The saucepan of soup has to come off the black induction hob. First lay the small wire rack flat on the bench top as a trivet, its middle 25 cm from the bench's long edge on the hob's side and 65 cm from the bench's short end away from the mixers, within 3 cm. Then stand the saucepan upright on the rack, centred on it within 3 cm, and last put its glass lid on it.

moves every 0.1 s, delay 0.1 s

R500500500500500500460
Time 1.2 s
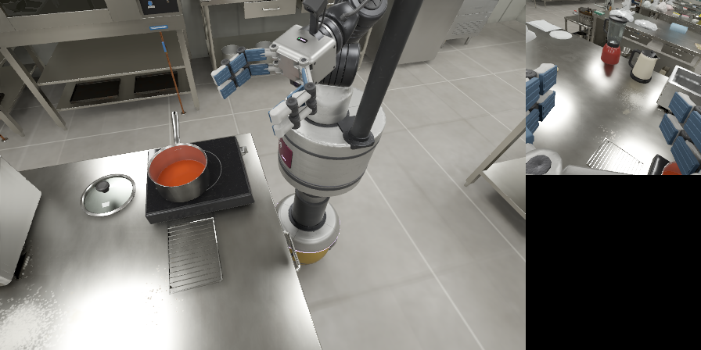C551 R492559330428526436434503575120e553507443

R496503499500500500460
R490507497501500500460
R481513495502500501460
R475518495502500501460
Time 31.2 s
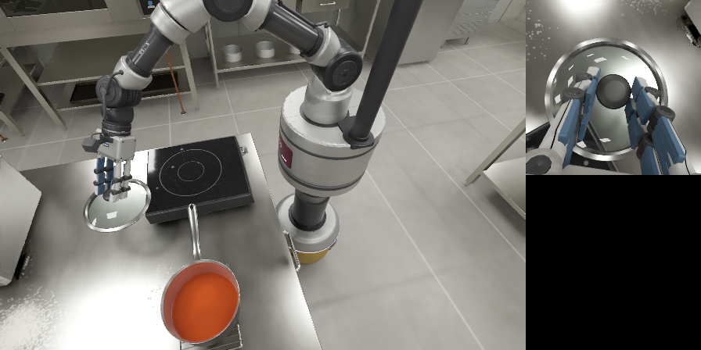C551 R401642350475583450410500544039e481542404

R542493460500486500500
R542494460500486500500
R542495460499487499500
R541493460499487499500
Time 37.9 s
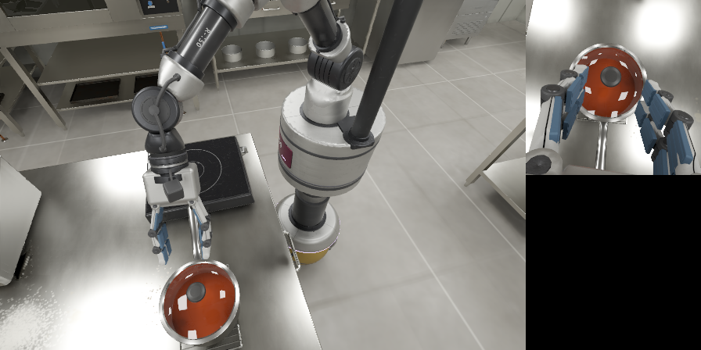C551 R462620302508583444401500486065e509526386

done
